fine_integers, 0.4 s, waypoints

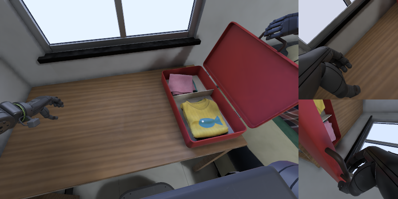R 518 -595 370, 67 -26 -70, 21 97 -15, 27, tips 13 21 104, 18 60 105, 3 62 105, -11 61 102, -23 63 92. L 484 282 174, 15 -13 -98, -95 25 -18, 39, tips 12 -13 105, 18 -65 105, 3 -65 106, -11 -65 102, -23 -67 92. Base. Head -12 52. Camera 126 -17 619, 60 -13 -79, -21 -98 0
51771,-59548,36976,1739,23513,-2865,2687,1304,2109,10354,1771,5955,10507,338,6158,10489,-1094,6135,10199,-2279,6304,9186,48437,28205,17407,-18746,24551,-3069,3910,1237,-1327,10455,1798,-6489,10533,307,-6505,10559,-1076,-6546,10228,-2339,-6724,9173,0,0,0,-2111,9062

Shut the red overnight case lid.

51782,-59710,36561,1740,23513,-2870,2948,1257,1925,10480,1771,5941,10539,337,6002,10444,-1095,5950,10200,-2277,6165,9187,48433,28221,17402,-18753,24557,-3090,3935,1254,-1391,10456,1795,-6461,10533,312,-6454,10554,-1072,-6525,10231,-2338,-6669,9165,-1,2,-5,-2105,9063
